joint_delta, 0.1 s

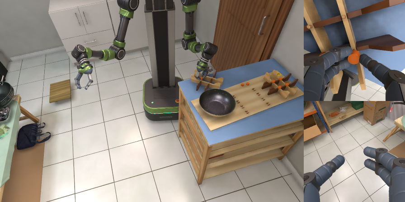R joints 42 26 102 60 -94 65, 645 -526 267, 79 -20 -57, -25 -97 0, 32, tips 0 -25 146, 12 24 147, -12 24 147. L joints 19 -3 124 36 -104 124, 432 282 76, -3 4 -100, 62 -78 -5, 12, tips 0 16 145, 12 -12 147, -12 -14 146. Torso joints 572. Base. Camera 1598 -10 1206, -65 -6 -76, 1 100 -8

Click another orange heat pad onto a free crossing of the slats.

R500500500500500500501t500500501i500500500m500500500 L502493482497519483488t500489496i500510495m500510496 B500500500
